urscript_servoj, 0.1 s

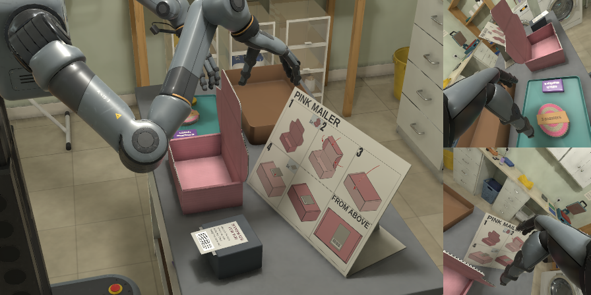R joints 34 42 -21 123 34 -100 45, 571 -191 374, -1 -1 -100, 100 0 -1, 96, tips 17 -13 122, 29 106 123, 6 107 125, -18 107 121. L joints 37 86 -62 118 99 -32 -34, 481 254 156, 0 -1 -100, -46 89 -1, 96, tips 17 13 122, 29 -106 123, 6 -107 125, -18 -107 121. Torso joints 781. Base. Camera 176 -1414 1044, 19 81 -56, 97 -23 -1
servoj([0.5850, 0.7366, -0.3632, 2.1439, 0.5963, -1.7528, 0.7822]) # right
rq_move(0) # right
set_thumb([0.017, -0.013, 0.122]) # right
set_index([0.029, 0.106, 0.123]) # right
set_middle([0.006, 0.107, 0.125]) # right
set_ring([-0.018, 0.107, 0.121]) # right
servoj([0.6486, 1.5057, -1.0893, 2.0620, 1.7225, -0.5649, -0.5979]) # left
rq_move(0) # left
set_thumb([0.017, 0.013, 0.122]) # left
set_index([0.029, -0.106, 0.123]) # left
set_middle([0.006, -0.107, 0.125]) # left
set_ring([-0.018, -0.107, 0.121]) # left
set_torso([0.781])
set_base([0.000, 0.000, 0.0000])

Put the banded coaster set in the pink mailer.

servoj([0.5877, 0.7369, -0.3611, 2.1443, 0.5991, -1.7563, 0.7820]) # right
servoj([0.6212, 1.4386, -1.0958, 1.9392, 1.9229, -0.6625, -1.0096]) # left
set_torso([0.779])
set_base([0.000, 0.000, 0.0002])
